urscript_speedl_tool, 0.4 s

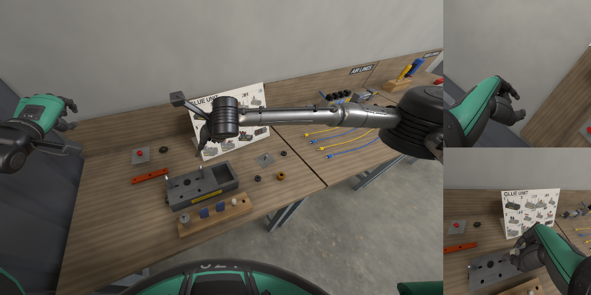R -60 367 351, -41 91 1, 24 9 97, 5, tips 15 32 124, 16 60 125, 7 44 65, -10 41 58, -22 41 53. L -422 279 374, -29 71 64, -4 66 -75, 13, tips 15 -27 125, 15 -67 125, 6 -43 74, -10 -40 66, -21 -39 60. Base. Head -2 47. Camera 656, 0 74 68, 100 0 0

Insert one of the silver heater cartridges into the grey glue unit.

speedl(in_tool([-0.026, -0.047, 0.137, -0.01, -0.52, -0.49]), a=5) # right
rq_move(255) # right
set_thumb([0.000, 0.000, 0.000]) # right
set_index([0.000, 0.000, 0.000]) # right
set_middle([0.000, 0.000, 0.000]) # right
set_ring([0.000, 0.000, 0.000]) # right
set_little([0.000, 0.000, 0.000]) # right
speedl(in_tool([0.000, 0.000, 0.000, 0.00, 0.00, 0.00]), a=5) # left
rq_move(219) # left
set_thumb([0.000, 0.000, 0.000]) # left
set_index([0.000, 0.000, 0.000]) # left
set_middle([0.000, 0.000, 0.000]) # left
set_ring([0.000, 0.000, 0.000]) # left
set_little([0.000, 0.000, 0.000]) # left
set_base([0.000, 0.000, 0.000])
set_head([0.00, 0.00])
